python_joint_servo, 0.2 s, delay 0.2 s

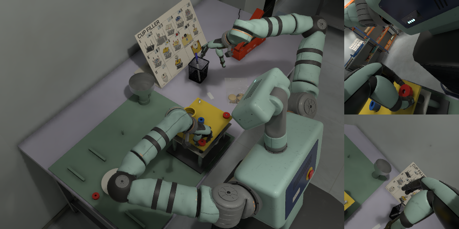R joints 150 93 -105 123 -111 89 -147, 475 -239 1096, 0 0 -100, 100 0 0, 81, tips 13 -10 103, 18 89 104, 3 90 105. L joints 98 57 -66 126 137 -71 -13, 335 18 942, 0 0 -100, 49 87 0, 14, tips 13 -21 104, 12 -58 105, 6 -37 57. Torso joints 151. Base. Camera -29 643 1993, 40 -49 -78, -78 -62 -1
right.servo_j([2.622, 1.616, -1.827, 2.145, -1.944, 1.559, -2.560])
right.gripper.move(0.081)
right.move_thumb(0.013, -0.010, 0.103)
right.move_index(0.018, 0.089, 0.104)
right.move_middle(0.003, 0.090, 0.105)
left.servo_j([1.716, 0.988, -1.146, 2.203, 2.395, -1.234, -0.232])
left.gripper.move(0.014)
left.move_thumb(0.013, -0.021, 0.104)
left.move_index(0.012, -0.058, 0.105)
left.move_middle(0.006, -0.037, 0.057)
torso.move(0.151)
base.move(0.000, 0.000, 0.000)

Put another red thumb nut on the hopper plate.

left.servo_j([1.717, 0.981, -1.147, 2.197, 2.394, -1.235, -0.232])
left.gripper.move(0.017)
left.move_thumb(0.014, -0.018, 0.104)
left.move_index(0.012, -0.060, 0.105)
left.move_middle(0.006, -0.037, 0.056)
